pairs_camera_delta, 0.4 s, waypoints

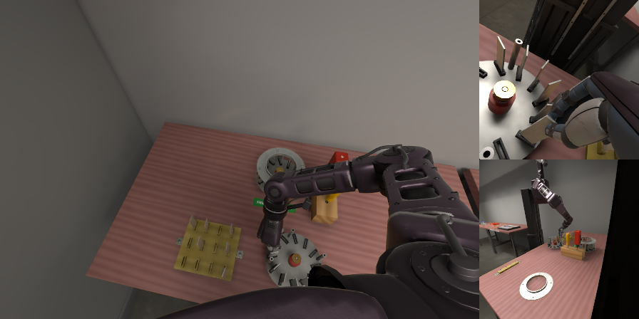R 109 246 670, 18 53 83, -35 82 -45, 0, tips 13 34 104, 20 45 105, 6 44 105, -9 35 47, -18 35 43. Base. Head -14 56. Camera 796, 0 -55 -83

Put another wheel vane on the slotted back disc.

position x=-3 y=+4 z=+0 rotation rx=+0.7 ry=-1.1 rz=-3.8 thumb thumb_x=+2 thumb_y=+13 thumb_z=-5 index index_x=-1 index_y=-6 index_z=-2 middle middle_x=-1 middle_y=-6 middle_z=-3 ring ring_x=+0 ring_y=+0 ring_z=+0 little little_x=+1 little_y=-1 little_z=+1 | base forward=+0 left=+0 turn_left=+0.0
